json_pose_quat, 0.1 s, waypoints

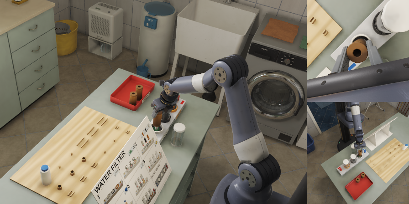R 549 -259 135, 29 -15 -95, -48 -88 0, 37. Base. Camera 155 884 1198, 27 -72 -64, -90 -43 10
{"arm": {"position": [0.549, -0.259, 0.135], "rotation": [0.040, 0.956, -0.242, 0.161], "gripper": 0.037}, "base": [0.000, 0.000, 0.000]}

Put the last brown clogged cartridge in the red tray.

{"arm": {"position": [0.596, -0.272, 0.173], "rotation": [0.039, 0.956, -0.242, 0.160], "gripper": 0.000}}
